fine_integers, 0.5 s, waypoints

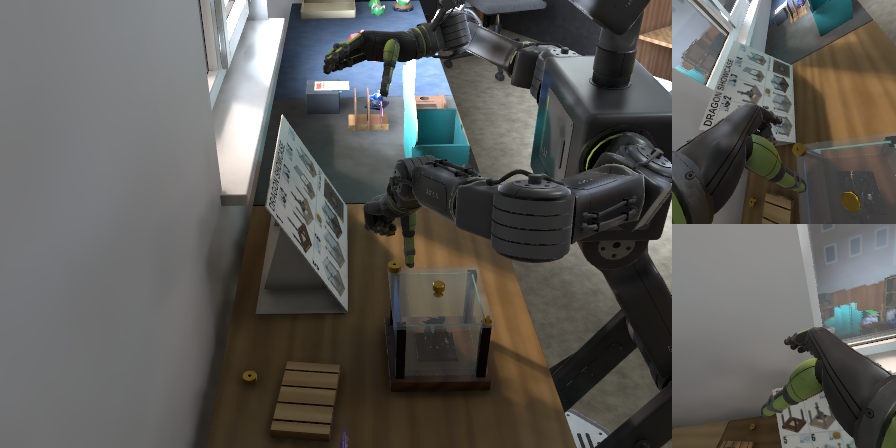R 455 -92 1277, 50 72 -47, 86 -36 35, 96, tips 15 -12 123, 21 106 124, 4 106 125, -13 107 122, -28 104 102. L 389 77 1016, -1 1 -100, -36 93 1, 69, tips 15 11 123, 15 -102 125, 6 -44 78, -10 -41 66, -21 -39 60. Camera 480 1144 1754, 1 -84 -54, -100 0 -2
45485,-9246,127742,-19145,-15782,-14250,9600,1494,-1202,12307,2111,10564,12424,395,10632,12533,-1255,10667,12163,-2815,10435,10223,38861,7664,101634,5771,-30822,-135,6902,1475,1137,12319,1548,-10176,12499,586,-4353,7805,-999,-4066,6560,-2130,-3887,5973

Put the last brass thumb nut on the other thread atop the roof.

45492,-9246,127740,-19140,-15792,-14259,9600,1492,-1201,12307,2112,10562,12425,393,10631,12533,-1256,10666,12164,-2815,10434,10224,41116,9079,101349,6058,-30851,-900,5314,1485,-475,12388,1516,-9005,12516,606,-4383,7395,-1001,-4065,6558,-2098,-3891,5990
